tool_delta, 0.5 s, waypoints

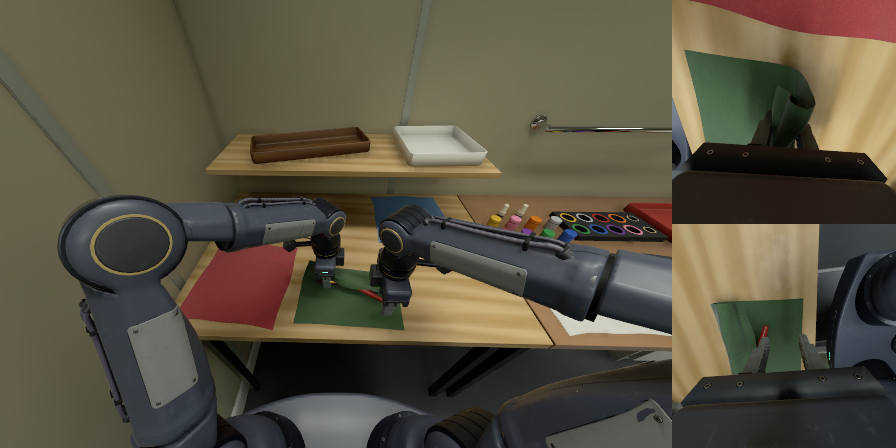R 114 477 266, 0 100 0, -2 0 -100, 42. L -25 535 363, -1 100 0, 3 0 100, 30. Base. Head 0 42. Camera 549, 0 67 74, 100 0 0

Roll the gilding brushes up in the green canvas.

R484446489500500500568 L500500500500500500498 E500500
